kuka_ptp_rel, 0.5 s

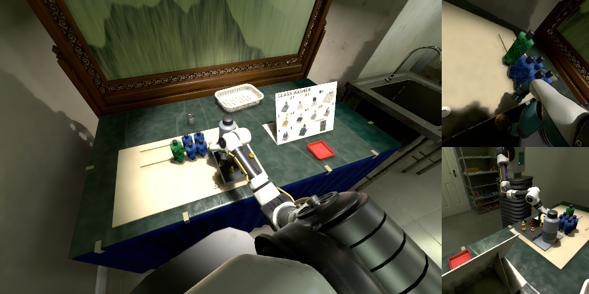R joints 13 19 93 36 -72 -29, 496 -291 72, 0 0 -100, 87 49 0, 50, tips 10 11 124, 23 76 126, 6 77 125, -10 40 66, -22 39 60. Torso joints 396. Base. Head -32 49. Camera 63 -47 745, 55 -34 -76, -52 -85 0

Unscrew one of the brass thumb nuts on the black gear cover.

PTP_REL {A1 -4.89, A2 -0.67, A3 6.46, A4 -1.43, A5 -0.70, A6 2.26}
GRIP(40.8)
SET_thumb({thumb_x 2.2, thumb_y -1.0, thumb_z 0.5})
SET_base({forward 0.2, left 0.3, turn_left 0.03})
